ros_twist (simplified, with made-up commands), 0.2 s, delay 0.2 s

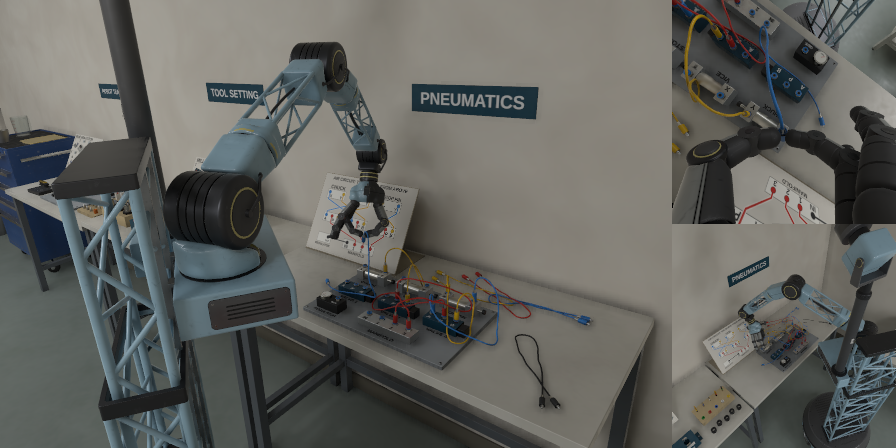R 507 532 165, -26 -35 -90, -90 42 9, 5, tips 0 -16 159, 30 95 176, 0 12 160, -30 94 176. Camera 58 -880 795, 23 90 -37, 96 -27 -6

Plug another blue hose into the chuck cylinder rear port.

twist: {linear: {x: 0.001, y: 0.000, z: -0.105}, angular: {x: -0.32, y: -0.04, z: 0.24}}
gripper: {position: 0.000}
thumb: {thumb_x: 0.000, thumb_y: 0.000, thumb_z: 0.000}
index: {index_x: 0.000, index_y: 0.000, index_z: 0.000}
middle: {middle_x: 0.000, middle_y: 0.000, middle_z: 0.000}
ring: {ring_x: 0.000, ring_y: 0.000, ring_z: 0.000}
